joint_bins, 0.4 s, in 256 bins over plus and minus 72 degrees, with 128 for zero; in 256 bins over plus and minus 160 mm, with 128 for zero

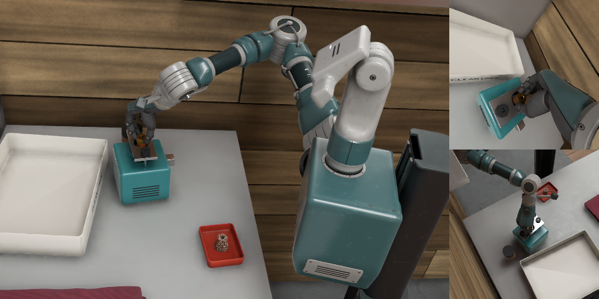R joints 124 63 -123 119 -113 76 -95, 520 -260 170, -2 1 -100, 89 -45 -2, 22, tips 15 27 125, 24 63 126, 7 65 125, -10 40 66, -22 39 59. Torso joints 624. Base. Camera 183 781 953, 9 -80 -59, -98 -19 11

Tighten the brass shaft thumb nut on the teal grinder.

131 134 125 127 132 114 103 48 128 129 128 128 130 128 128 122 127 128 128 128 128 128 128 127 128 128 128
